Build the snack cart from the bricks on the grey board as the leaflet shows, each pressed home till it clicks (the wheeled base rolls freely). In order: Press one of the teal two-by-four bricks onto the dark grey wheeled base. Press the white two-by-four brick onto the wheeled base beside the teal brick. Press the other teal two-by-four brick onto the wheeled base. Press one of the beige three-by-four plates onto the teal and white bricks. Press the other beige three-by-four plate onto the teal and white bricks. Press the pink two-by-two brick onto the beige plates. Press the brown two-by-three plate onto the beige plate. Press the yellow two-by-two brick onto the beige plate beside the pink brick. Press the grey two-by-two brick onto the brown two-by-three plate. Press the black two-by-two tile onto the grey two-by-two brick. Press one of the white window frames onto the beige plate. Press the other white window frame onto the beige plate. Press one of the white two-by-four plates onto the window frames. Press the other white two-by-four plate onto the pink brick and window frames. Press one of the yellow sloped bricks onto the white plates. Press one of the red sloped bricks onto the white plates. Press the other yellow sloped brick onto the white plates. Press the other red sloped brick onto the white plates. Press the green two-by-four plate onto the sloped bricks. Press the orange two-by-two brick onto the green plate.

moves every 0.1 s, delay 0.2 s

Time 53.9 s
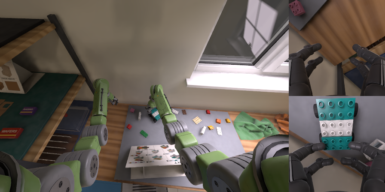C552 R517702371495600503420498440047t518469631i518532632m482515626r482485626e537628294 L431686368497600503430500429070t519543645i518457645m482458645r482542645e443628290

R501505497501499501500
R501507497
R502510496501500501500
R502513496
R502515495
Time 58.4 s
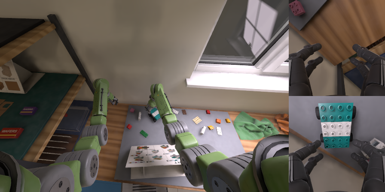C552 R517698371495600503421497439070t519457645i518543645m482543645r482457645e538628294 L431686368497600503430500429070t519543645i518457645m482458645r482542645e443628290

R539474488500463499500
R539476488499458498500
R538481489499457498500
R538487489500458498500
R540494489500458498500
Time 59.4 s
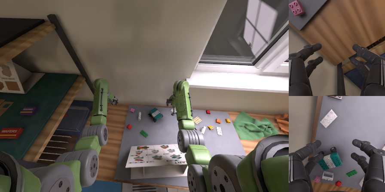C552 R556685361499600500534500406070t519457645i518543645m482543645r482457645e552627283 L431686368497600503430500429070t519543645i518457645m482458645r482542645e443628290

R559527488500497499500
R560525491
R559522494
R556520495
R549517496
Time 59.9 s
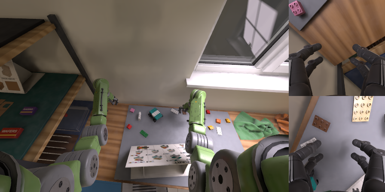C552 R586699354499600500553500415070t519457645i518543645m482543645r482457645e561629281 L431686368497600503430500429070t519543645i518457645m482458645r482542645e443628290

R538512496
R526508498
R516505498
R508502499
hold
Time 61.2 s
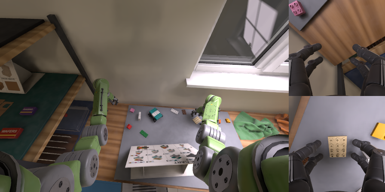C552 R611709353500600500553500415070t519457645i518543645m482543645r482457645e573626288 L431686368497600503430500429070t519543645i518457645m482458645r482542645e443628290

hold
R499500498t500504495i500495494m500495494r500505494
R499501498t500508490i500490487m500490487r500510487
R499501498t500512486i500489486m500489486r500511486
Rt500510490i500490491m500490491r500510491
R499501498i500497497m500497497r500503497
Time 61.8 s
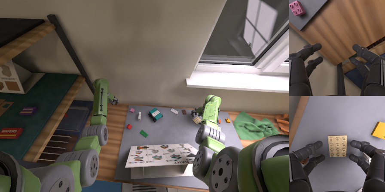C552 R611709352500600500553500415055t519463638i518535637m482535637r482465637e573627287 L431686368497600503430500429070t519543645i518457645m482458645r482542645e443628290

Rt500503499i500497499m500497499r500503499
R500501498t500500503i500497499m500497499r500503499
R500502498t500496506i500493498m500493498r500507498
R499505498t500497501i500499500m500499500r500501500
R499507498t500502497
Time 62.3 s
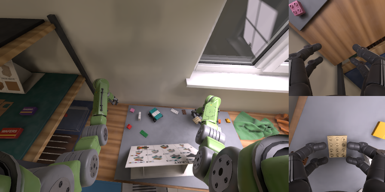C552 R611710352500600500553500415040t519470634i518526630m482526630r482474630e573627287 L431686368497600503430500429070t519543645i518457645m482458645r482542645e443628290

R499508498r500497501
R500507499
R499505499t500501499
R499503499
R499502498
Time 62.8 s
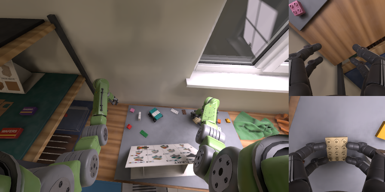C552 R611714352500600500553500415039t519472631i518527631m482527630r482473631e574627288 L431686368497600503430500429070t519543645i518457645m482458645r482542645e443628290

Rm500501500
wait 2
Rt500505500i500495501m500496501r500505501
Rr500505500
Ri500495500m500495500
Rt500500499i500499499m500499499r500501499
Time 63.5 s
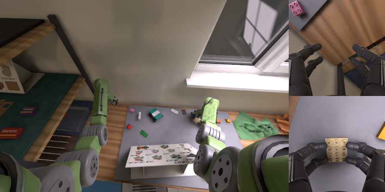C552 R611715352500600500553500415035t519474631i518525631m482526630r482474631e574627288 L431686368497600503430500429070t519543645i518457645m482458645r482542645e443628290

Rt500502498i500495498m500496498r500504498
Rt500504498i500492497m500492497r500508497
Rt500505498i500491497m500491497r500510497
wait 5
R499500498
R499499498
R499495498
R499490498
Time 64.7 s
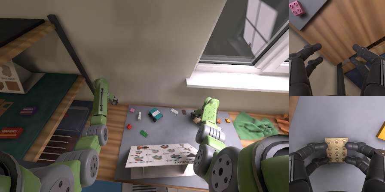C552 R611715352500600500553500415035t519474631i518525630m482525630r482475630e574627288 L431686369497600503430500429070t519543645i518457645m482458645r482542645e443628290

R500486499
R500484499
R499488499
R499494499
hold
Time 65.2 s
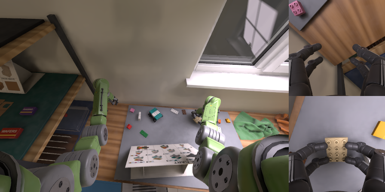C552 R611710351500600500553500415035t518474631i518525630m482525631r482475631e573627287 L431686368497600503430500429070t519543645i518457645m482458645r482542645e443628290

hold
R497492498
R493483497
R487469496
R482456495
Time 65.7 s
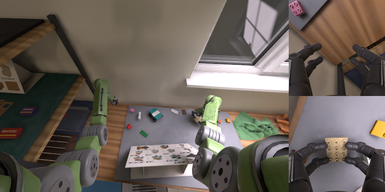C552 R610708351500600500553500415035t518474631i518525630m482525631r482475631e572627286 L430686368497600503430500429070t519543645i518457645m482458645r482542645e443628290

R477446494500499500500
R473442493
R467443493499499501500
R461448493499498501500
R452460493
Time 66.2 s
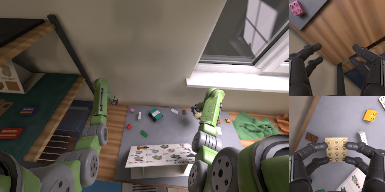C552 R601685349501600501554501416035t518474631i518525630m482525631r482475631e566626279 L431686368497600503430500429070t519543645i518457645m482458645r482542645e443628290

R444473493499498501500
R438486496498498501500
R435495500
R435499507499498501500
R436501513
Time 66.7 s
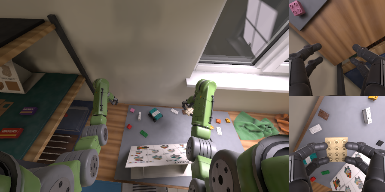C552 R575667346500600501556500417035t518474631i518525630m482525631r482475631e556622273 L431686369497600503430500429070t519543645i518457645m482458645r482542645e443628290

R438505520500498501500
R442511524
R447523525500499501500
R453535524500499501500
R461544521501498501500
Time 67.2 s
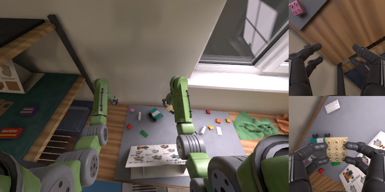C552 R543669354500600500559499419035t518474631i518525630m482525631r482475631e547623279 L431686369497600503430500429070t519543645i518457645m482458645r482542645e443628290

R468548519
R475546515
R480538512
R487527507
R492516504
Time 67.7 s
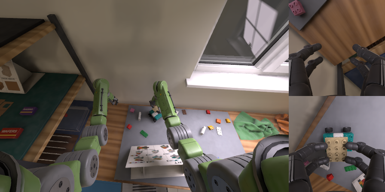C552 R523691365500600499560499420035t518474631i518525630m482525631r482475631e539627289 L431686368497600503430500429070t519543645i518457645m482458645r482542645e443628290

R497507501
hold
R501500499
R501500499500500500500
hold
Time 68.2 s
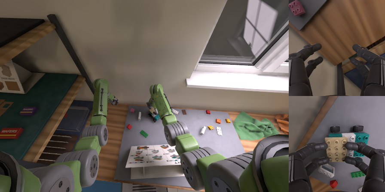C552 R519699367500600500560500420035t518474631i518525630m482525631r482475631e537627292 L431686368497600503430500429070t519543645i518457645m482458645r482542645e443628290

hold
R502499498
R503500497
R503501497
R502501497
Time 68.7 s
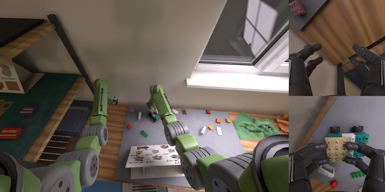C552 R519699367500600499560500420035t518474631i518525630m482525631r482475631e537627292 L431686368497600503430500429070t519543645i518457645m482458645r482542645e443628290

R501501498
R501501499
R500502499
R500502499
R500502499
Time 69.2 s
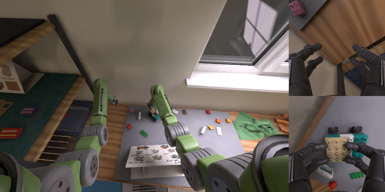C552 R520700366500600499560500420035t518474631i518525630m482525631r482475631e538628292 L431686368497600503430500429070t519543645i518457645m482458645r482542645e443628290

R501502499
R501505498
R502508497
R502510496
R502513496499500499500
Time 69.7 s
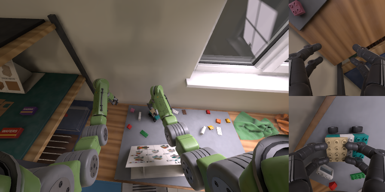C552 R520701367500600500560500420035t518474631i518525630m482525630r482475631e538628292 L431686369497600503430500429070t519543645i518457645m482458645r482542645e443628290

R502516495
R503518494
R503520494
R503521494
hold
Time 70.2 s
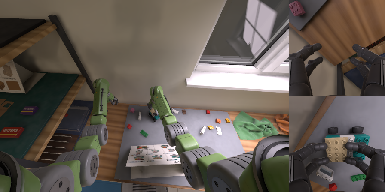C552 R520702368500600501560501420035t518474630i518525629m482525629r482475630e538628294 L431686369497600503430501429070t519543645i518457645m482458645r482542645e443628291

R504520492
R504515493
R504510494
R503504495
R502500497
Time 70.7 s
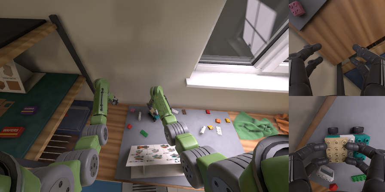C552 R520703369500600501560501420035t518474629i518525629m482525629r482474629e538628294 L431686370497600503430501429070t519543645i518457645m482458645r482542645e443628292

R502499498
hold
hold
hold
hold
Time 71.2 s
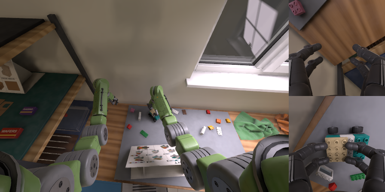C552 R520702366500600499560499420035t518474631i518525630m482525630r482475630e538628292 L431686368497600503430500429070t519543645i518457645m482458645r482542645e443628290

hold
hold
Rt500503499i500494498m500494498r500506498
R501501499t500501500i500499500m500499500r500501500
Rt500499500i500501500m500501500r500499500
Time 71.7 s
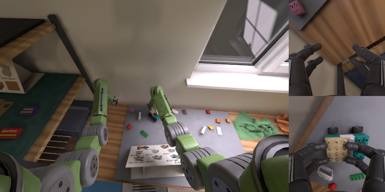C552 R520702366500600499560499420035t518474631i518525631m482525631r482475630e538628292 L431686368497600503430500429070t519543645i518457645m482458645r482542645e443628290

Rt500498500i500502500m500502500r500498500
hold
hold
Rt500499500i500502500m500502500
R500500498t500499500
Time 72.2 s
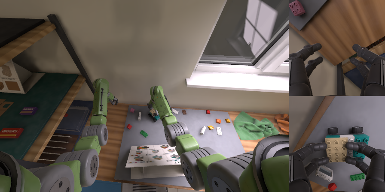C552 R520702367501600500560499420037t518473630i518526630m482526630r482474630e538628292 L431686368497600503430500429070t519543645i518457645m482458645r482542645e443628290

R500498498r500498501
R500494499i500501501m500501501
R500490500
R500487500
R500484499m500499500
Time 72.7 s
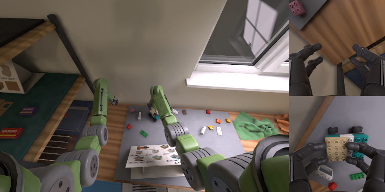C552 R520700366501600499560499420040t518472630i518528631m482528631r482472631e538628292 L431686368497600503430500429070t519543645i518457645m482458645r482542645e443628290

R500479499
R501476499
R500475499
R500476499
R500482499t500501501
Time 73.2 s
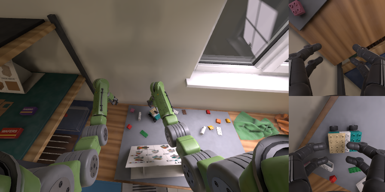C552 R520691366500600500560499420040t518472630i518528631m482528631r482472631e538627291 L431686368497600503430500429070t519543645i518457645m482458645r482542645e443628290

R501490499t500501501
R501496499t500501500
hold
R500499499
hold
hold
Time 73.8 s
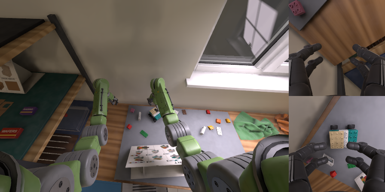C552 R520684366501600499560499420039t518473631i518528631m482528631r482472631e538625291 L431686368497600503430500429070t519543645i518457645m482458645r482542645e443628290

hold
R501499499
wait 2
R501500498 B500499500
B495495504
R501499499 B484486512
B472476521
B463468527
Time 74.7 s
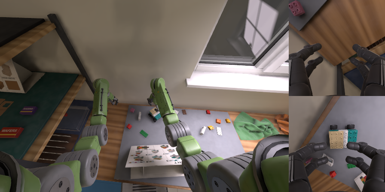C553 R521685366501600499560499420039t518473631i518528631m482528631r482472631e538625290 L431686368498600503430500429070t519543645i518457645m482458645r482542645e444628289

B460464530
B461465529
B467471524
B478481516
B491492508
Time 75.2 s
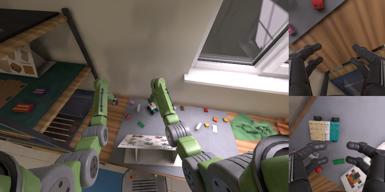C552 R520684367500600500560500420039t518473631i518528631m482527631r482472631e536625295 L430685369497600504430501429070t519543645i518457645m482458645r482542645e441629294

hold
hold
hold
hold
hold
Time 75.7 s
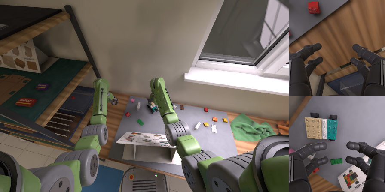C553 R520685366501600499560499420039t518473631i518528631m482527631r482472631e539624290 L431687368498600503430500429070t519543645i518457645m482458645r482542645e444628289

hold
hold
hold
hold
hold
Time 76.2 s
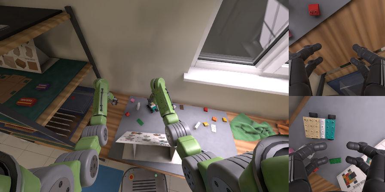C552 R520684367500600500560499420039t518473631i518528631m482527631r482472631e537625292 L430685369497600503430500429070t519543645i518457645m482458645r482542645e442628291

R507495498t500494501i500505501m500506501r500495501
R517490497t500493502i500506502m500507502r500494502
R532483498t500494502m500506502
R545478498
R555477498500499500500
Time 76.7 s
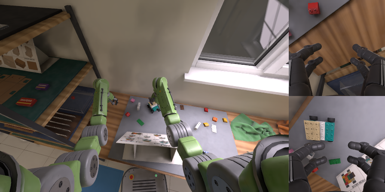C552 R525682366500600499560499420049t518467632i518532632m482533632r482468632e539624291 L431686368497600503430500429070t519543645i518457645m482458645r482542645e443628290

R560479495499497500500
R563484491499497500500
R565488488499497500500
R565493485499496500500
R565497483499496500500
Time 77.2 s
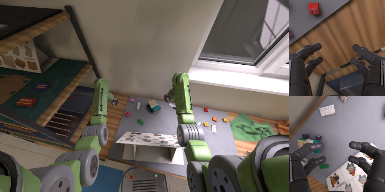C552 R555672364499600499563500422052t518466633i518533633m482534633r482466633e550622288 L431686368497600503430500429070t519543645i518457645m482458645r482542645e443628290

R564500480499496500500
R562499476500496500500
R556499467500496500500
R550499458499495500500
R541499450499495499500
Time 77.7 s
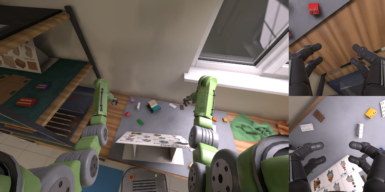C552 R588671354498600499569500427052t518466633i518533633m482534633r482466633e562620284 L431686368497600503430500429070t519543645i518457645m482458645r482542645e443628290

R534499443499496499500
R526500439499496500500
R521500437499495500500
R516504436499495500500
R512510436498496500500
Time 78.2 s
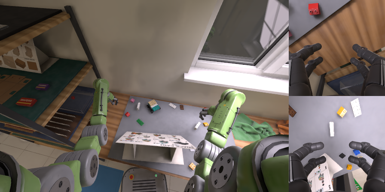C552 R608671327498600498574501433052t518466633i518533633m482534633r482466633e564621268 L431686369497600503430500429070t519543645i518457645m482458645r482542645e443628290

R504519437498496500500
R496528441498496500500
R487537447498497500500
R481543454499497500500
R476547459499497500500
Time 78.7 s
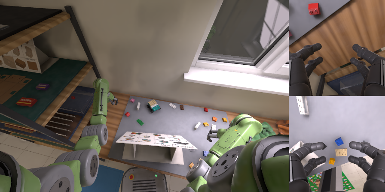C552 R611680295497600497579500439052t518466633i518534633m482534633r482466633e554624250 L431686369497600503430500429070t519543645i518457645m482458645r482542645e443628290

R475546462
R478541467
R482533473500500500500
R488523481
R493514488
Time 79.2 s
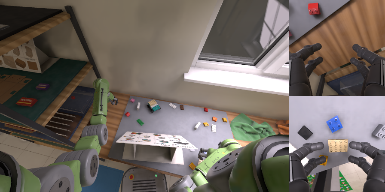C552 R600703275497600496581500442052t518466633i518534633m482534633r482466633e537630239 L431686369497600503430500429070t519543645i518457645m482458645r482542645e443628291

R496506494
hold
hold
hold
R502506498
R503512497
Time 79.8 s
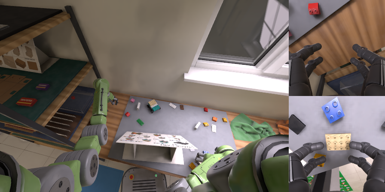C552 R597708271497600496581500442052t518466633i518534633m482534633r482466633e532631237 L431686369497600503430500429070t519543645i518457645m482458645r482542645e443628291

R502513497
R501511498
R500508499
R500504499
R500502499i500501501
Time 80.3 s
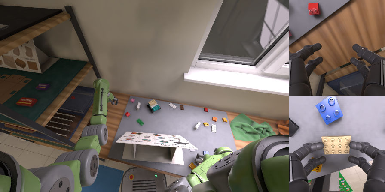C552 R597713270497600496581500442052t518466633i518534633m482534633r482466633e533632238 L431686369497600503430500429070t519543645i518457645m482458645r482542645e443628290

R500502499t500500501
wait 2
Rt500505498i500495498m500495497r500505497
Rm500495498r500505498
Rt500500499m500495498
R500501498t500499501i500501500m500496500r500505500
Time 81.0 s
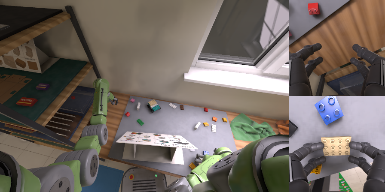C552 R598714270498600496581500442050t518467632i518533632m482533632r482467632e534632238 L431686369497600503430500429070t519543645i518457645m482458645r482542645e443628291

Rt500501501i500498500m500498499r500502499
Rt500505500i500494499m500494498r500506498
R500501499t500507499i500490497m500491496r500509496
Rt500508498i500489496m500491496
Rt500509496i500487495m500492497r500507497
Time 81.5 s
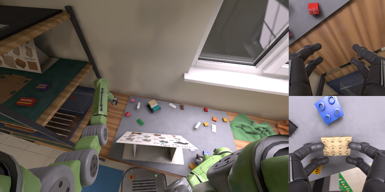C552 R597714270497600496581500442047t518467632i518531631m482527630r482474630e533632238 L431686369497600503430500429070t519543645i518457645m482458645r482542645e443628291

Rm500496499r500504499
hold
hold
R500500499
R500499499
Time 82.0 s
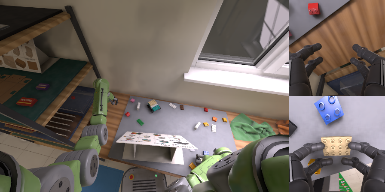C552 R598714270497600496581500442047t518468631i518531631m482517626r482484627e533632238 L431686369497600503430500429070t519543645i518457645m482458645r482542645e443628291

R500495499
R501490499
R501487499
R499487499
R499489499
hold
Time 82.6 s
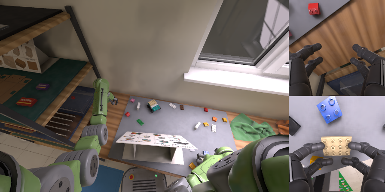C552 R597710270497600496581500442047t518468631i518531631m482517626r482484627e533631237 L431686369497600503430500429070t519543645i518457645m482458645r482542645e443628291

R500499499
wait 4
R500500499
hold
hold
R504496498500505500500
R508491497501511500500
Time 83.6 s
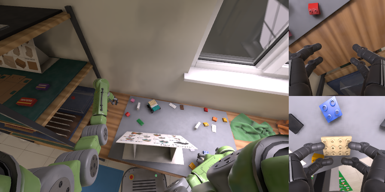C552 R597708270497600496581500442047t518468631i518531631m482517626r482484627e532631237 L431686369497600503430500429070t519543645i518457645m482458645r482542645e443628291

R513484496501520499500
R517480496501528499500
R519478495501535499500
R519478495501537498500
R518479495501533498500
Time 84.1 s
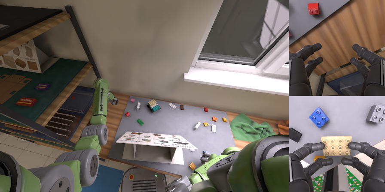C552 R602703269497600498563500422047t518468631i518531631m482517626r482484627e534630239 L431686369497600503430500429070t519543645i518457645m482458645r482542645e443628291

R516481495500528498500
R513485496500520499500
R508490497500512499500
R504495498
hold
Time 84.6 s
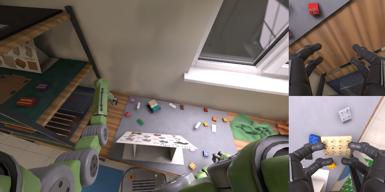C552 R612692267500600500510500401047t518468631i518531631m482517626r482484627e539630242 L431686369497600503430500429070t519543645i518457645m482458645r482542645e443628291

hold
R500500499500500500500
B501499499
B507495494
B519486485
B532478475
